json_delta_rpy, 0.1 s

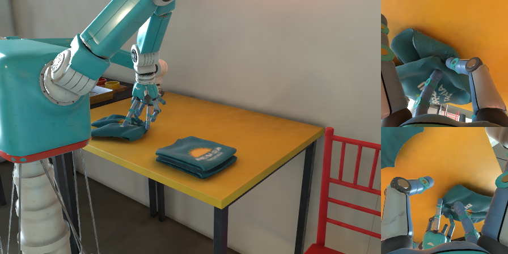R 310 -217 125, 8 16 -98, -16 98 15, 45, tips 0 -29 123, 96 0 108, 0 30 123, -96 0 108. L 427 -52 34, -26 15 -96, 84 -46 -30, 11, tips 0 12 123, 88 0 115, 0 -12 122, -90 0 114. Base. Camera -440 -1147 534, 67 65 -36, 69 -72 -1

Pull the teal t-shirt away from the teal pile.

{"left": {"grip": 0.04, "thumb": {"thumb_x": 0.0, "thumb_y": -2.0, "thumb_z": -0.2}, "index": {"index_x": 1.1, "index_y": 0.0, "index_z": -0.8}}}
